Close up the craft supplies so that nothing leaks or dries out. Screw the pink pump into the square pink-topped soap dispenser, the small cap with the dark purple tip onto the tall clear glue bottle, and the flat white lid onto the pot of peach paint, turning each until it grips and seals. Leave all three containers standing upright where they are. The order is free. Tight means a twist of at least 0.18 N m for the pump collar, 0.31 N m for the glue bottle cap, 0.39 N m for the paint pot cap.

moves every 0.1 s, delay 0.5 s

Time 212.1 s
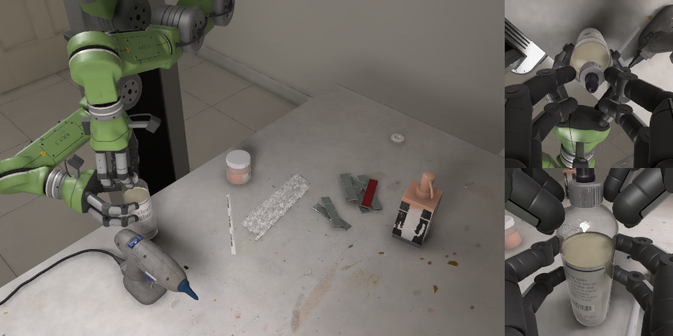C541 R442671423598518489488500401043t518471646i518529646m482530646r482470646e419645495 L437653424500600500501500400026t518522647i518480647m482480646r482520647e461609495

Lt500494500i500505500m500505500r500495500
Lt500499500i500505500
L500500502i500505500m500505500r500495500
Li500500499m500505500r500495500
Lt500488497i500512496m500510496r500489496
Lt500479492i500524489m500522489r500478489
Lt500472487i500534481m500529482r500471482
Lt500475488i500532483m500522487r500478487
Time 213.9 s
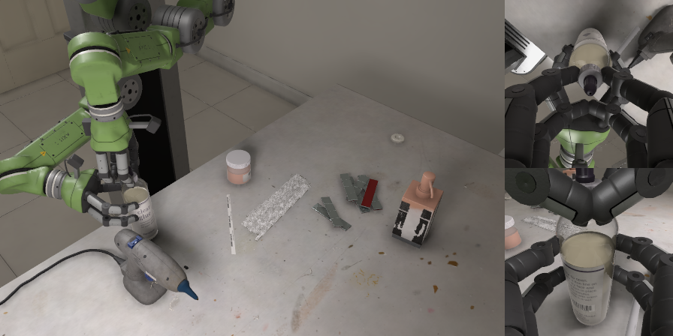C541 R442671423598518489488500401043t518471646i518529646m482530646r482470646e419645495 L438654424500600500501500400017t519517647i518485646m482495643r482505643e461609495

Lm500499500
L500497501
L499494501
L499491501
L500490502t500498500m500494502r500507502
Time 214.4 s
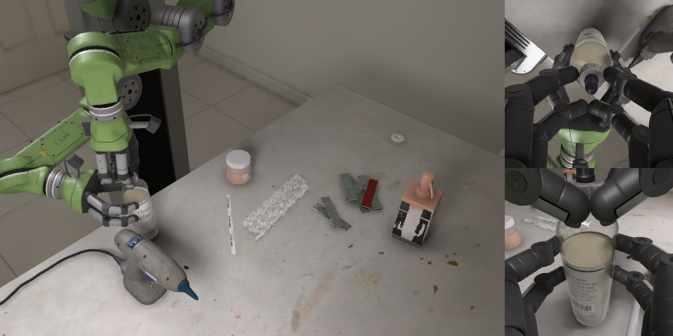C541 R442671423598518489488500401043t518471646i518529646m482530646r482470646e419645495 L438654424500600500501500400023t519521647i518482646m482492643r482508643e461609495

L500491502m500493502r500508502
Lm500492502r500508502
L500498501m500494502r500505502
Lt500499500i500502500m500499502r500501502
Lt500496500i500505500m500502501r500497501
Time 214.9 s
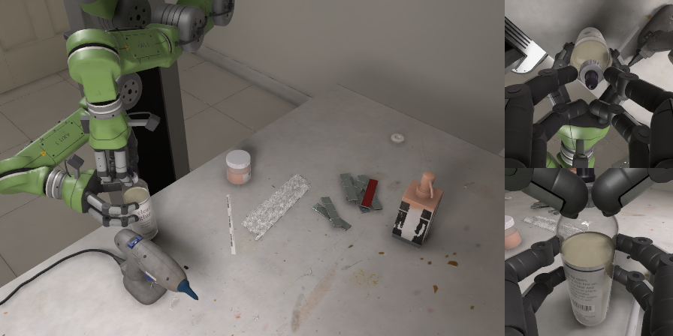C541 R442671423598518489488500401043t518471646i518529646m482530646r482470646e419645495 L437652423500600500501500400024t519522646i518481646m482491643r482508643e461608495

Lm500504500r500496500
Lt500496500i500505500m500505500r500495500
Lt500496500i500505500m500504500r500495500
Lt500496500i500505500m500504500r500495500
Lt500496500i500505500m500505500r500495500
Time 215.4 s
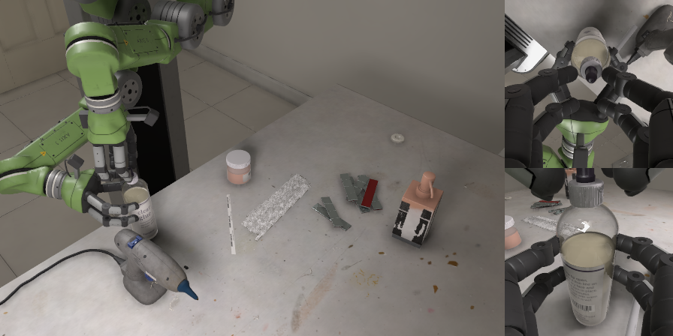C541 R442671423598518489488500401043t518471646i518529646m482530646r482470646e419645495 L437650423500600500501500400022t519520646i518481647m482482646r482518646e461606495

Lt500501500i500501500r500495500
Li500500499m500505500r500495500
Lt500499500i500502499m500503500r500498500
Lt500494499i500507498m500504498r500495498
Lt500491497i500512495m500509495r500490495
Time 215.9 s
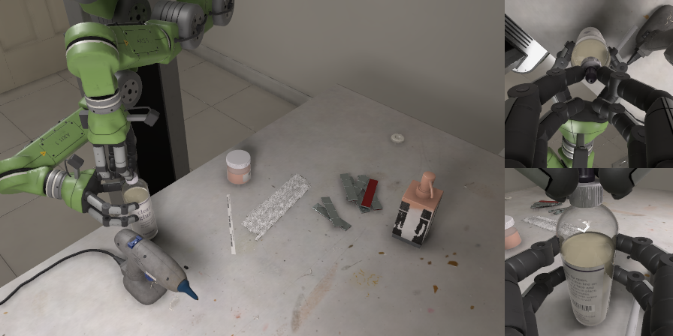C541 R442671423598518489488500401043t518471646i518529646m482530646r482470646e419645495 L437650424500600500501500400009t519514646i518489647m482488646r482511647e461606495

Lr500491495
Lt500492497i500514495m500509496r500491496
Li500513495r500491496
hold
hold
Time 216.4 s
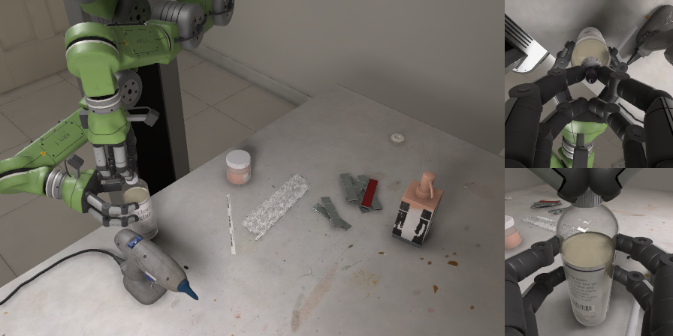C541 R442671423598518489488500401043t518471646i518529646m482530646r482470646e419645495 L437650424500600500501500400008t519513647i518489647m482493646r482506647e461606495

L500501501t500489496i500517493m500512495r500487494
L500504501t500489495i500518492m500513494r500487493
L500507502t500488495r500486493
L500508502
L500510502
L500511502
L500511502
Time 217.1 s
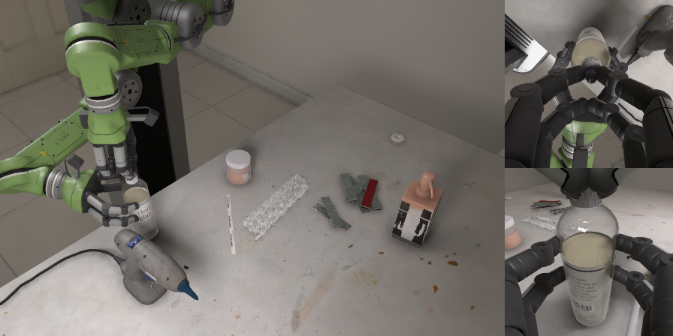C541 R442671423598518489488500401043t518471646i518530646m482530646r482470646e419645495 L437650423500600500501500400007t519513647i518489647m482494646r482505646e461606494

hold
L500512502
hold
hold
L500513502t500484493i500526488m500521489r500479489
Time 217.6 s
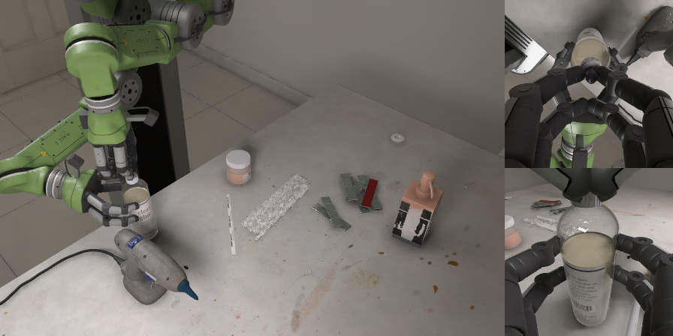C541 R442671423598518489488500401043t518471646i518530646m482530646r482470646e419645495 L437650423501600499501499400007t519512647i518489647m482494646r482505646e461606494

L500515502t500476487i500536479m500531480r500470480
L500516502501501502500i500537478m500531479r500469479
L500517503501504502500t500475487
L500518503501507501500
L500519504501510501500
Rt500522492i499466487m499466488r499533486 L500519504501512502500
L501519504501513502500
L501519504501511502500
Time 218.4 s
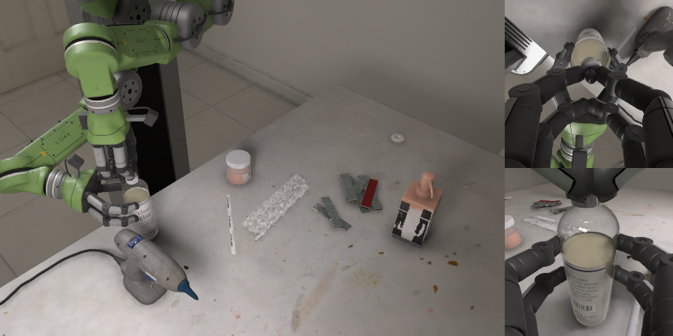C541 R442671423598518489488500401043t518472646i518530646m482530646r482471646e419645495 L437650423501600499500499400007t519512646i518489646m482495645r482505646e461606494

L501519504501508502500
R500500499500500500500i499466487m499467489r499533487 L500500499500499500500
hold
hold
R500500502
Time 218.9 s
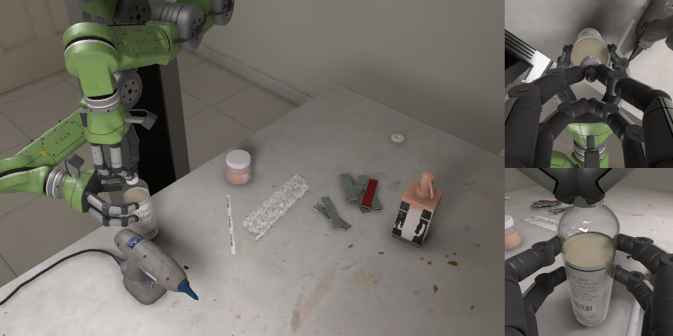C541 R442671423598518488488500401043t518472646i518530646m482530646r482471646e419645495 L437650424502600499481499402007t521512646i518488646m482495645r482505646e460608495

hold
L501502501
L500504501
L500507502
L500510503
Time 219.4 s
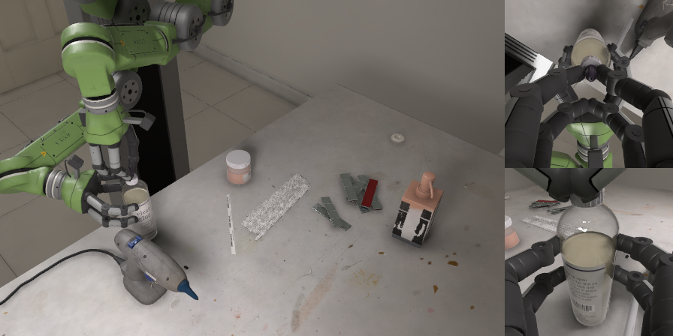C541 R442671422598518488488500401043t518471646i518530646m482530646r482470646e419645495 L437650424502600500482500402007t520512647i518489647m482495645r482505646e460607494

L500513503
R500500501 L500515502
Ri499467487m499466488r499533486 L501517502
L501518502501503501500
L501518503501507501500
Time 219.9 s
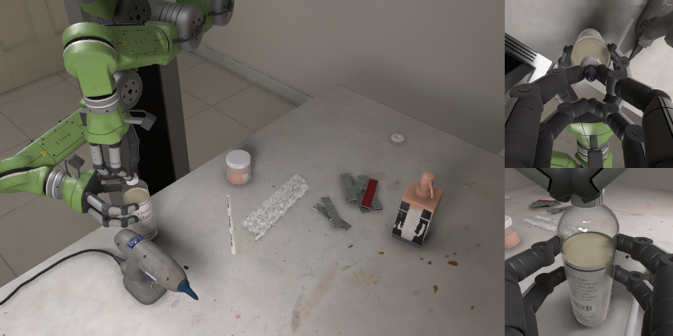C541 R442671423598518488488500401043t518471646i518530646m482530646r482471646e419645495 L437650424502600499482500402007t520512646i518489647m482495645r482505646e460607495

L501519504501509501500
L501519504501510502500
L501518504502510502500
L501518504502510502500
L502519504501511501500
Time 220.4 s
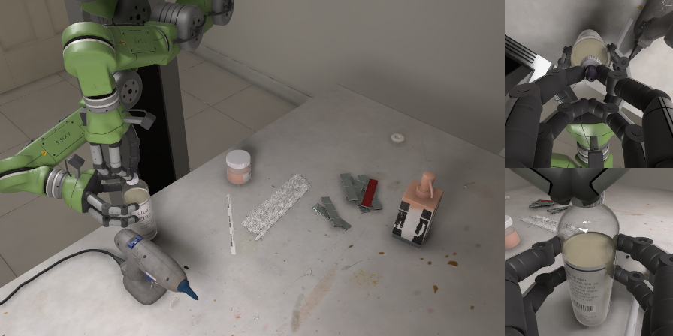C541 R442671423598518488488500401043t518472645i518530646m482531646r482471646e419645495 L437650424503600498480499402007t520512646i518488647m482495645r482505646e460608495

L502519504501511501500
L501518504502510502500
L501518503502509502500
L502519503502508502500
L502519503502507502500
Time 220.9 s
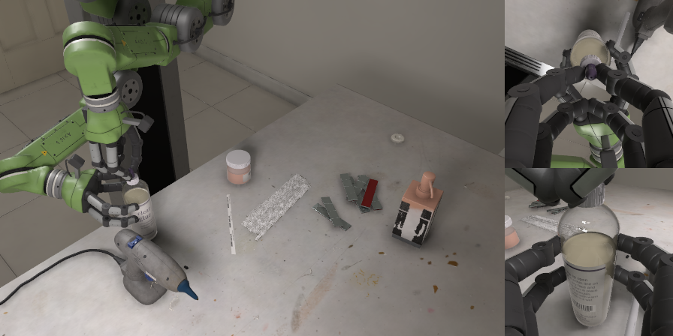C541 R442671423597518488487500401043t518472645i518530646m482531646r482471646e419645495 L437650425503600498465499406007t522512646i518488646m482495645r482505646e460609495

L501519503
Ri499466487m499467489r499532487
hold
hold
L501517502502501502500t498479488i500533481m500526483r500473482
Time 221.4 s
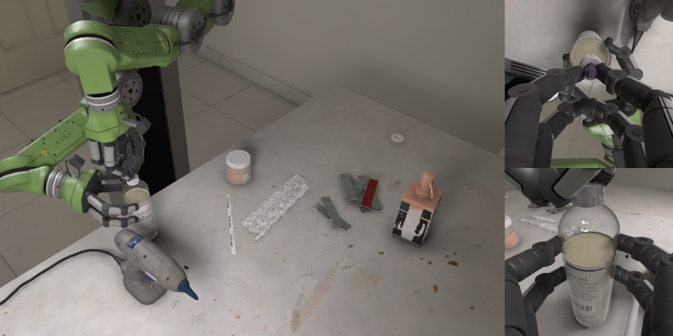C541 R442671423597519487487500401043t518472645i518531646m482531646r482471646e419645495 L438650425503600497452499412007t522512646i518488646m482495645r482505646e460610496

L501515502502499502500t498493495i500515492m500508494r500491493
Ri499466487m499466488r499532487 L501512502502498502500t498509499i500493499m500486500r500514500
L501508502502497502500t499515501i500485501m500479501r500522501
L501502502501497502500t499517503i500482503m500480503
L501498503501498501500t498517504i500486502
L501494502t498513502i500495500
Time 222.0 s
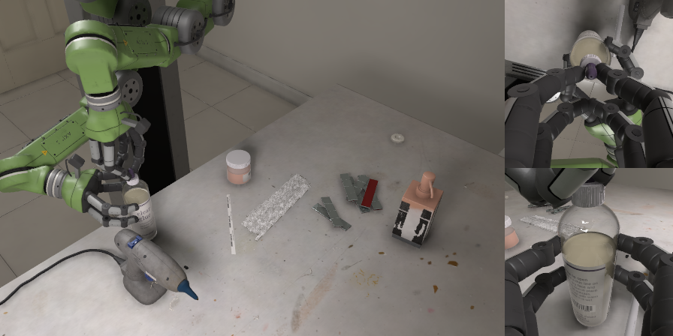C541 R442671423597519487487500401043t518472645i518530646m482531646r482471646e419645496 L438650426503600497451499413007t522512646i518488646m482495645r482505645e460610496

L500491501500499501500t498501500i500500499
L500494501t499496500i500501500
L500497501500500500500
Lt500497500
Li500501500
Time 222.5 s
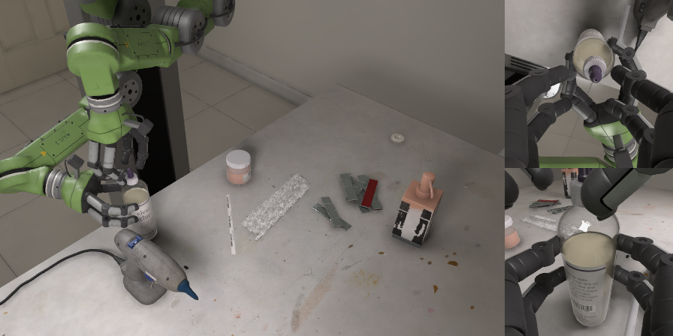C541 R442671423598518488488500401043t518472645i518530646m482530646r482471646e419645495 L438650426502600499456500410044t519532647i518471647m482473647r482526646e461609496

L500498501
Re500501499 L500491502500499500500e500490501
Re500502499 L501482502499497500500e500484501
L502473504497495501500
R500499501 L504468508494492503500
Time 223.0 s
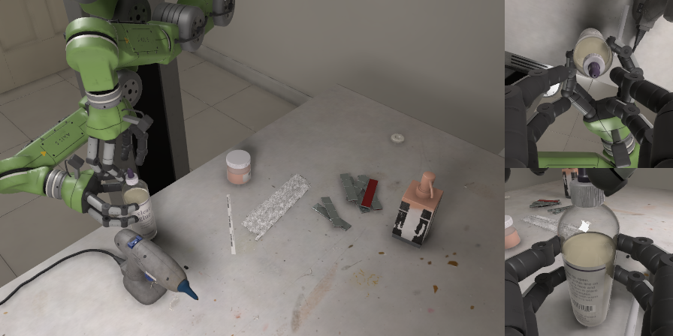C541 R442671423598518488488500401043t518472645i518530646m482530646r482471646e419645495 L438649426502600500456500410039t518527647i518472647m482473647r482527646e461608496

R500493501 L509470514489488506500
R500485501 L513475521484485508500
R499480500 L515480524482485510500
R497479497 L515484524482486511500t500502499i500497500m500497499r500503500
R491482488 L513488520485488510500t500508499i500492500m500492499r500508500
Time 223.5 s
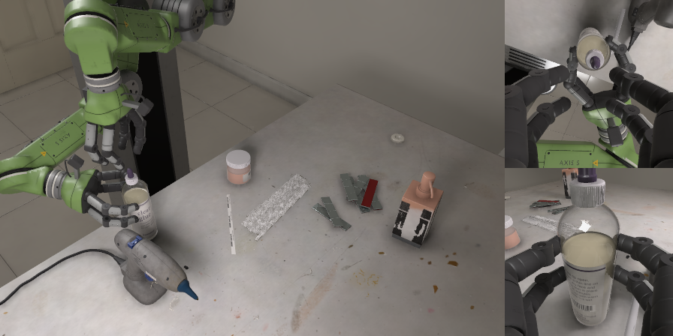C541 R442671423598518488488500401043t518472645i518530646m482530646r482471646e419646495 L439638427500600495464495407038t518527647i518473646m482473647r482527646e462602499

R485486477 L510491516488490508500t500512500i500488500m500488500r500512500
R480492468 L507495511492493507500
R476497463 L505496508495496505500
R474498461 L503498504497498502500
R475499461
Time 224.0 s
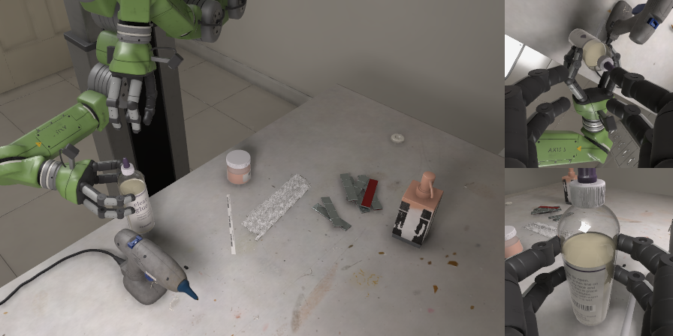C541 R441663421598518488488500401042t518472645i518530646m482530646r482471646e419644495 L445628436488593464490463408041t518528646i518472647m482472646r482528646e470613517

R478499460 L500500502
R483499458
R495499456
R508499456
R518499458500501500500
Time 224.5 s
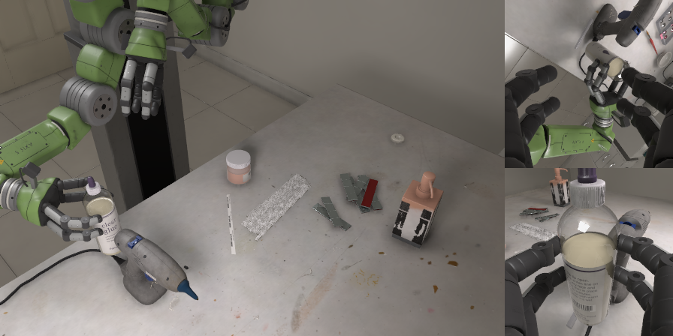C541 R429660402598518489489500401042t518472645i518530646m482530646r482471646e408644477 L448625440484586452503452412062t518539647i518461646m482461647r482539646e474621527

R524499460
R527499461
R526500463
R524502467
R520506471
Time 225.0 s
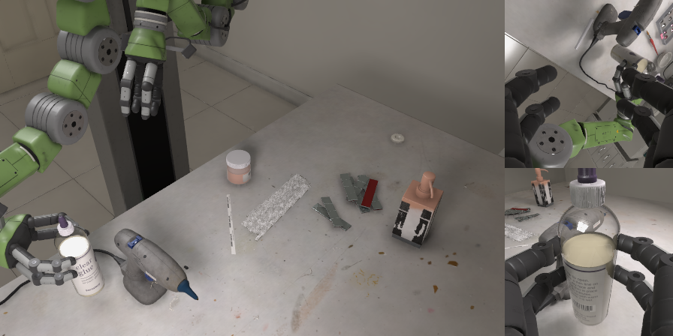C541 R426660378598517489489501401043t518472645i518530646m482530646r482471646e398641456 L448625440484586452502452412062t518539647i518461646m482461647r482539646e474621527

R514511480
R508515490
R504516497
R502515500
R500512502
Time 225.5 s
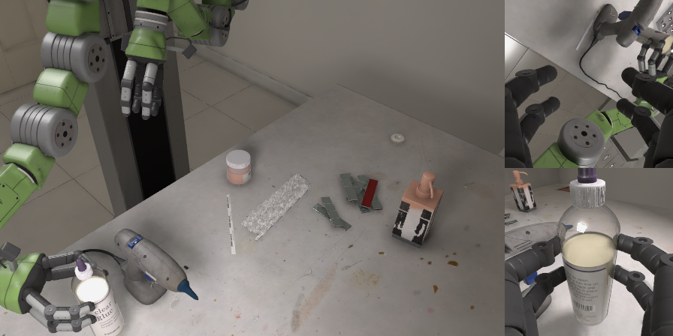C541 R440661357598517490489501401043t518472645i518530646m482530646r482471646e399636439 L448625440484586452502452412062t518539647i518461646m482461647r482539646e474621527

R500509502
R500505502
Ri499466486m499466487r499532487
Rt500522493i499466486m499466488r499533487
hold
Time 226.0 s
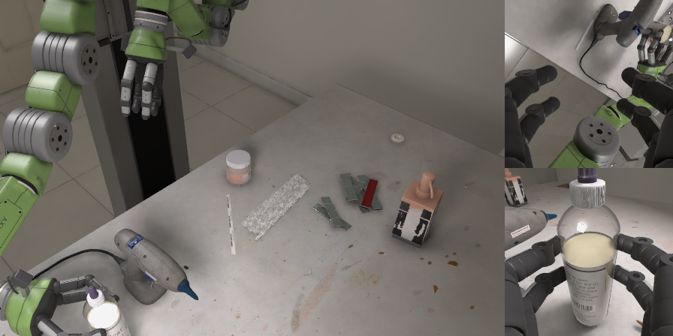C541 R443670353598517489489501401043t518472645i518530646m482530646r482471646e399633431 L448625440484586452502452412062t518539647i518461646m482461647r482539646e474621527

hold
hold
R500499501
hold
hold
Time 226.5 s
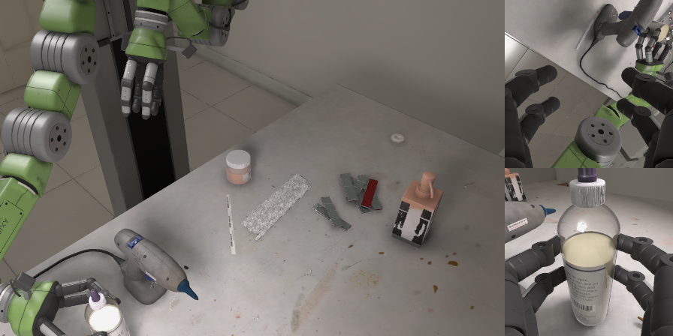C541 R443671353598517488488500401042t518472646i518530646m482530646r482471646e399633430 L448625440484586452502452412062t518539647i518461646m482461647r482539646e474621527

hold
R500498501
hold
hold
hold
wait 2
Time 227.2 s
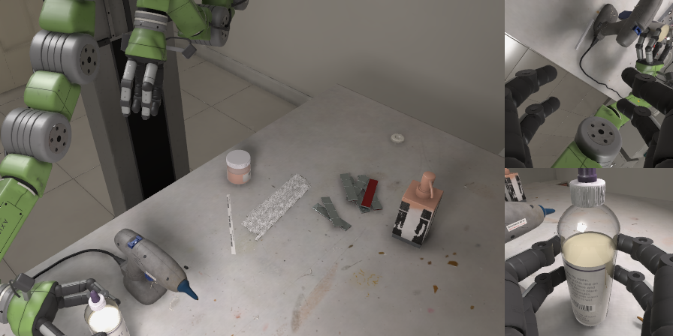C541 R443671352598518488488501401043t519472646i518530646m482530646r482471646e399633430 L448625440484586452502452412062t518539647i518461646m482461647r482539646e474621527

hold
hold
hold
Rt500513496i499478494m499479494r499520494
Rt500502500i500496500m500496500r500504500
